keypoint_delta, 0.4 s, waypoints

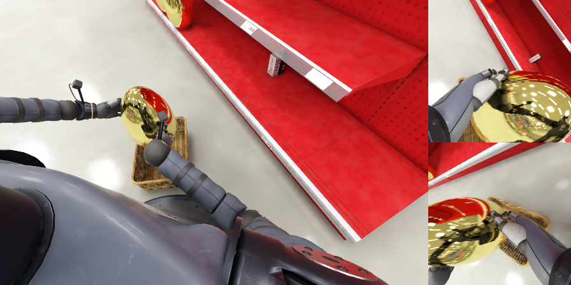R -279 579 430, -81 33 49, 55 72 43, 33, tips 69 88 87, 33 131 108, 6 141 115, -21 132 109, -46 111 96. L -354 565 544, 92 35 -19, -5 -39 -92, 33, tips 69 -88 86, 32 -131 109, 6 -140 115, -21 -133 109, -46 -111 95. Camera 889, -5 82 56, 100 6 0

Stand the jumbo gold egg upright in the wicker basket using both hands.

R498505504504505502485483491t501499500i504486509m500500499r500500500l500501498 L510508499498494494502492485t500500500i500500500m499507505r503516510l500500500
